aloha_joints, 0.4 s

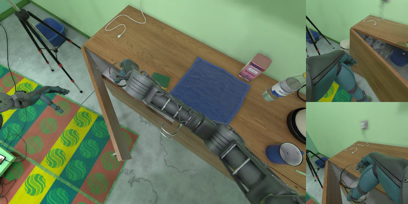R joints 36 6 -53 96 3 -69 92, 577 121 421, 22 62 -75, 94 -33 1, 70, tips 14 2 126, 21 86 126, 4 86 126, -13 81 122. L joints 1 58 -3 93 85 -62 16, 496 408 338, -17 -58 -80, -97 -6 25, 96, tips 15 12 123, 21 -106 124, 4 -106 125, -13 -107 122. Torso joints 321. Base. Camera 216 -4 962, 36 -3 -93, -7 -100 0
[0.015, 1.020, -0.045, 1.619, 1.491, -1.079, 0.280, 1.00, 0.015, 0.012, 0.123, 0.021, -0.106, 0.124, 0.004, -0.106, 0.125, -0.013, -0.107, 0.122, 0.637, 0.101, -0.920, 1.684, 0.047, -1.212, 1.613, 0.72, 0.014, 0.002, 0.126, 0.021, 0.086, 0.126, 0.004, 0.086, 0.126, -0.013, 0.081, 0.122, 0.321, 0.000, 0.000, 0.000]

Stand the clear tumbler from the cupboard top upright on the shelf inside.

[0.015, 1.020, -0.046, 1.619, 1.490, -1.078, 0.280, 1.00, 0.015, 0.012, 0.123, 0.021, -0.106, 0.124, 0.004, -0.106, 0.125, -0.013, -0.107, 0.122, 0.488, 0.120, -1.020, 1.766, -0.154, -1.221, 1.767, 0.57, 0.013, 0.036, 0.125, 0.020, 0.060, 0.122, 0.004, 0.070, 0.122, -0.012, 0.075, 0.121, 0.322, 0.000, 0.000, 0.000]
